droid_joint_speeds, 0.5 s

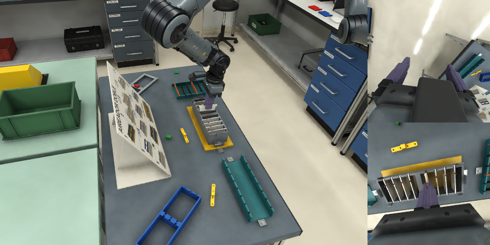R joints 13 66 -120 122 23 -60 12, -32 -298 946, -4 -10 -99, -95 32 0, 2. L joints 25 -10 -42 87 22 -114 21, 461 -53 1154, 0 0 -100, 0 -100 0, 94. Torso joints 697. Base. Camera 625 -867 1631, -61 42 -67, 55 83 1

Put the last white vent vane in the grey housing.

[-0.02, -0.07, 0.06, -0.10, -0.10, 0.02, 0.10, 1.00, 0.00, 0.00, 0.00, 0.00, 0.00, 0.00, 0.00, 0.00, 0.000, 0.000, 0.000, 0.000]
